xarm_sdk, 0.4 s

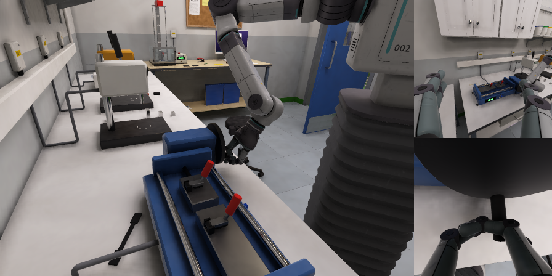R 230 -493 886, 23 -44 -87, -70 -70 17, 0, tips 0 8 130, 12 -19 104, -12 24 149. L 441 95 1350, 38 -92 -7, -93 -38 -4, 126, tips 0 75 145, 12 -74 147, -12 -74 147. Camera 888 -316 1316, -83 -33 -44, -38 92 3
right.set_servo_cartesian([229.8, -493.2, 886.2, 169.0, -27.8, -39.9])
right.set_gripper_position(0)
right.move_thumb(0.0, 7.9, 129.6)
right.move_index(11.5, -19.5, 104.4)
right.move_middle(-11.5, 23.6, 149.1)
left.set_servo_cartesian([441.5, 94.8, 1350.1, -153.2, -85.3, -94.6])
left.set_gripper_position(850)
left.move_thumb(0.0, 75.2, 145.4)
left.move_index(11.5, -74.1, 146.5)
left.move_middle(-11.5, -74.1, 146.5)

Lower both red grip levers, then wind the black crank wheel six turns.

right.set_servo_cartesian([268.1, -455.5, 960.9, 168.5, -27.6, -39.9])
right.move_thumb(0.0, 17.2, 123.1)
right.move_index(11.5, -21.4, 107.4)
right.move_middle(-11.5, 8.6, 145.5)
left.set_servo_cartesian([442.8, 97.0, 1349.9, -152.8, -85.4, -95.0])
